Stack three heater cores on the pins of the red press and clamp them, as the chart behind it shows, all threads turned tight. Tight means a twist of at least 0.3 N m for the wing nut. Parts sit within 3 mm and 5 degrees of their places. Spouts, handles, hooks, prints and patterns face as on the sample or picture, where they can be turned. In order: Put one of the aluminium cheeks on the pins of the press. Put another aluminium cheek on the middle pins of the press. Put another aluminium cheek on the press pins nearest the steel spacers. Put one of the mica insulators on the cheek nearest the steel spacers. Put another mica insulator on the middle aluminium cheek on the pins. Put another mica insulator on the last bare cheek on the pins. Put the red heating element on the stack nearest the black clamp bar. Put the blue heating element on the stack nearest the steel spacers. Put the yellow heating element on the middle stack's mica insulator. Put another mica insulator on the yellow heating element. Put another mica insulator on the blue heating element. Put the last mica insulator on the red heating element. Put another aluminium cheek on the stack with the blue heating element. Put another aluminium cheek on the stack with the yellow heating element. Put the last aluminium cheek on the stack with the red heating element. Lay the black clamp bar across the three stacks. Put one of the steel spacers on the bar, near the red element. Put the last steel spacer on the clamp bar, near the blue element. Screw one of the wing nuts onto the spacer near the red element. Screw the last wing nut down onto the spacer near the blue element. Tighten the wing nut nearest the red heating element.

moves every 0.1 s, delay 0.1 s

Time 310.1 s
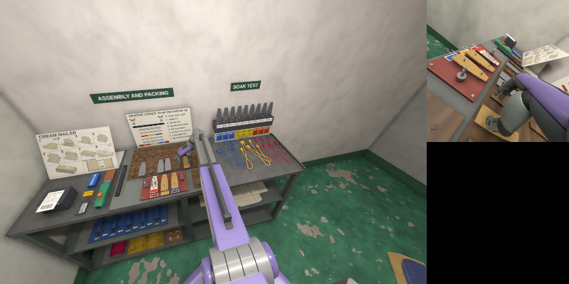C538 R452684431498600494404497474046t515518622i524578623m506578623r492531578l482532570e484633420

R502507506
R500507500
R500506499
hold
hold
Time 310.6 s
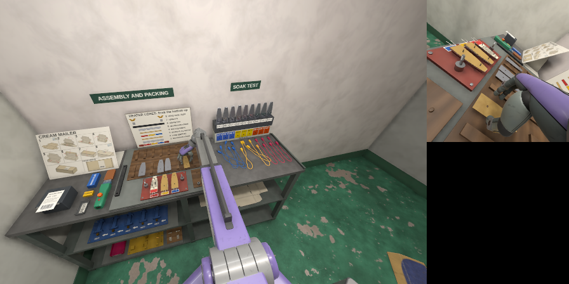C538 R454688436499600494404497474046t515518622i524578623m506578623r492531578l482532570e485636425

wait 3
R501499499
hold
hold
R500504499
R500510499
R501512499
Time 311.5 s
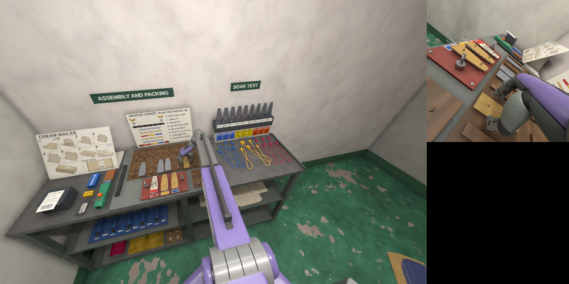C538 R454690436499600494404497474046t515518622i524578623m506578623r492531578l482532570e485637425

R501510499
hold
hold
R500500500
Rt500503500i500496500m500496500
Ri499498500m500498500r500500499l501500499
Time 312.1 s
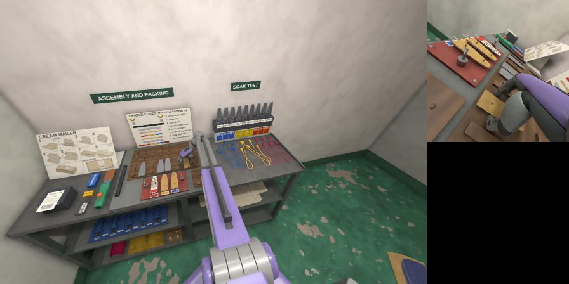C538 R454693436499600495404497474045t515518622i524577623m506577623r492531578l482532570e485641425

Rt500504500i499498500m500498500r500500497l501500498
Rt500504500i500498500m500498500l501500498
Rr500499497l501500498
Rt500504499m500498499r500499497
Ri500498499
Rt500503500
Rm500498500r500500499
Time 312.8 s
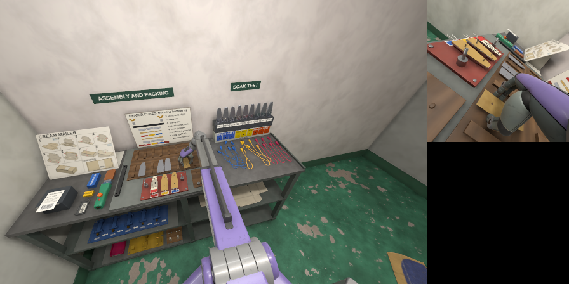C538 R454693436499600495404497474039t515520622i524574623m506575623r492530574l482532567e485640425

Rt500504500
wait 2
R500499499
R500498499
R500495499
R501492500
R501490500
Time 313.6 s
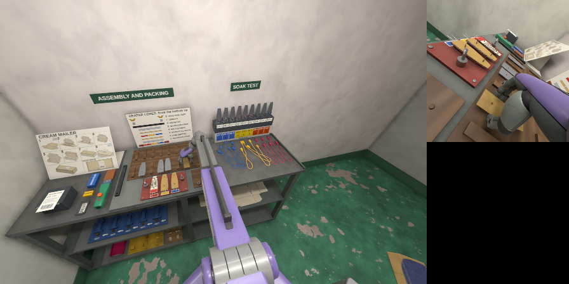C538 R454693436499600495404497474039t515521622i524574622m506574623r492530574l482532567e485640425

R501490499
R500493499
hold
hold
hold
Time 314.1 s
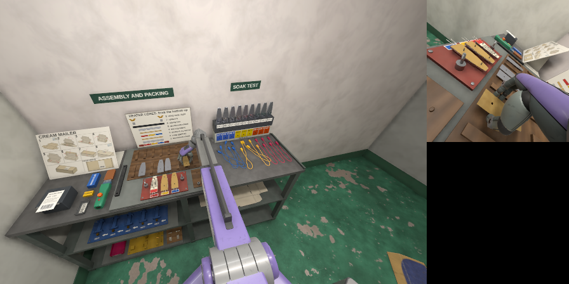C538 R454689436499600494404497474039t515521622i524574622m506575623r492530574l482532567e485637425

R501490499
R500481498
R495474493
R489474486
R481479475501500500500
R473485465
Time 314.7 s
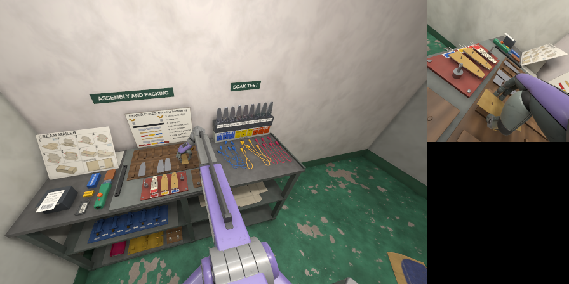C538 R452681433499600495404497474039t515521622i524574622m506575623r492530574l482532567e484630422

R467493458502501500500
R464497455502501501500
R463499453502501501500
R462499452502501501500
R462499453502501501500
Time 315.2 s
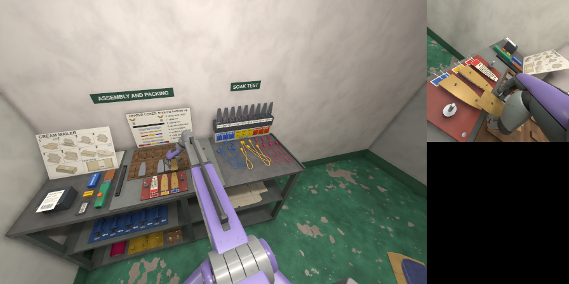C538 R436678414499600498403498475039t515521622i524574622m506575623r492530574l482532567e471627403

R462499453502501501500
R464500454
R466503456501501502500
R472508464501501502500
R480513474
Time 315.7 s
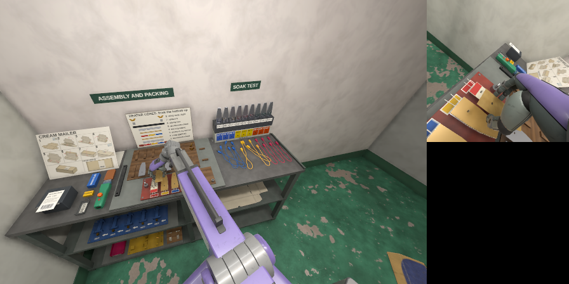C538 R418678393498600501403498476039t515521622i524574622m506575623r492530574l482532567e457627381

R489515486
R495513494
R500510498
R501507499501500500500
R501505500
